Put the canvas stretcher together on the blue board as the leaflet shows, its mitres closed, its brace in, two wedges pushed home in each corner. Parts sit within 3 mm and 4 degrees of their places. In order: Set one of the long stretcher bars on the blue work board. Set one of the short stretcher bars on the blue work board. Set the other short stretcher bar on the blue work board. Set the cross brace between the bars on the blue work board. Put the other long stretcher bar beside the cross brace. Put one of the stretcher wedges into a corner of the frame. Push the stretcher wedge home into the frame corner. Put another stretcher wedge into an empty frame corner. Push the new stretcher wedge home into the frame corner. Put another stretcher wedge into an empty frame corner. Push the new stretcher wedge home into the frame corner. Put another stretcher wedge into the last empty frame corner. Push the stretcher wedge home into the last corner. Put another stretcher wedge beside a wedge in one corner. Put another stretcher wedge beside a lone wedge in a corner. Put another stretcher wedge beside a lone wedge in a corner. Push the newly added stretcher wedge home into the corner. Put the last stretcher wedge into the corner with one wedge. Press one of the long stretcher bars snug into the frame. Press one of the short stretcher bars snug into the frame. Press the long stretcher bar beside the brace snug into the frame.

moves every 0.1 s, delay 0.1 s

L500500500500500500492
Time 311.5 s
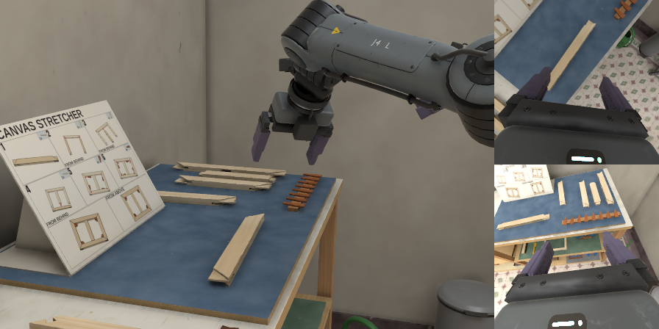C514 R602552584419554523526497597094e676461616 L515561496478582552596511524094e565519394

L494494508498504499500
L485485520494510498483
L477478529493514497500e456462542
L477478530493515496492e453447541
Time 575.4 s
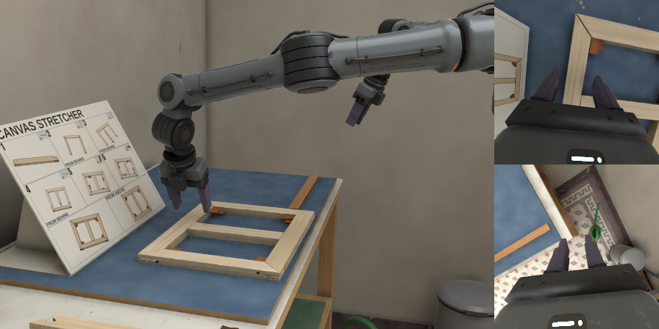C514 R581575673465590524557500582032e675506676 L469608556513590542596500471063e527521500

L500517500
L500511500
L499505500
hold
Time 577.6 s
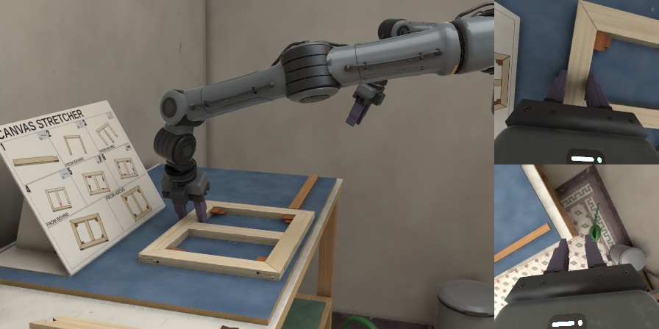C514 R581575673465590524557500582032e675506676 L469613557512590542596500471038e527523501

hold
L500500500500500500522
hold
hold
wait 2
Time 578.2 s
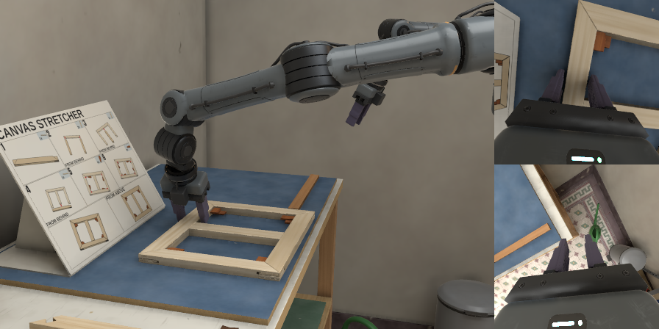C514 R581575673465590524557500582032e675506676 L469613557512590542596500471054e527523501

hold
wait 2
L500486499
L501471499
L501463497500498500500
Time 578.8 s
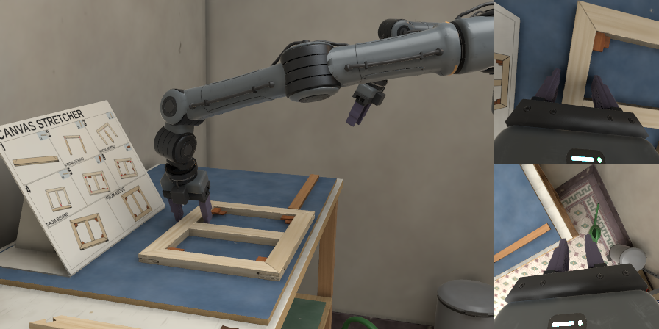C514 R581575673465591524557500582032e675506676 L470611557512590542596500471060e527522500

L505464493499496500500
L512467483498490500500
L517469475498484500500
L521472467498480500500
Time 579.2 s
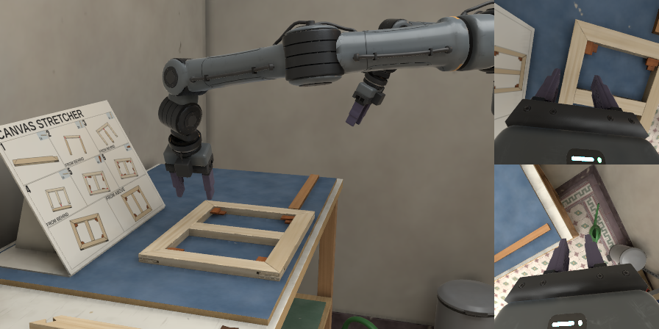C514 R581575673465590524557500582032e675506676 L472595553508590542598500479060e527515485

L524475465499478501500
L526477465500477501500
L526477465501477500500
L525477465502477500500
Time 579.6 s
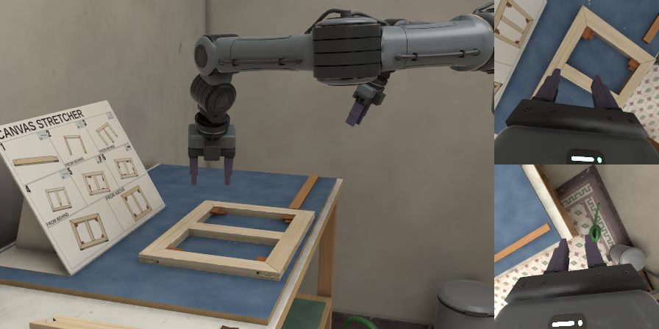C514 R581575673465591524557500582032e675506676 L483582536491591540598502517060e541511451

L525477465502477501500
L525477465503477501500
L524477466505477501503
L521480469505480501500
